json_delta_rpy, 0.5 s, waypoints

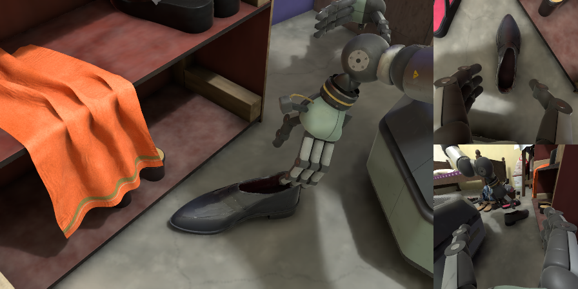R 435 -57 237, -23 97 -7, 97 23 -4, 126, tips 0 -75 145, 23 74 147, 0 74 147, -23 74 147. L 358 285 146, 27 36 -89, 80 -61 0, 85, tips 0 52 145, 23 -50 147, 0 -50 147, -23 -50 147. Camera 76 804 750, 47 -54 -70, -75 -66 0

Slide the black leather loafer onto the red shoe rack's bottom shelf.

{"right": {"position": {"x": -0.1, "y": 0.5, "z": 0.4}, "rotation": {"roll": 0.0, "pitch": -0.1, "yaw": 0.0}}, "left": {"position": {"x": 11.3, "y": 14.1, "z": -43.5}, "rotation": {"roll": -0.2, "pitch": 0.0, "yaw": -0.1}, "grip": 0.61, "thumb": {"thumb_x": 0.0, "thumb_y": -8.0, "thumb_z": 0.0}, "index": {"index_x": 0.0, "index_y": 3.5, "index_z": 0.0}, "middle": {"middle_x": 0.0, "middle_y": 3.5, "middle_z": 0.0}, "ring": {"ring_x": 0.0, "ring_y": 3.5, "ring_z": 0.0}}}
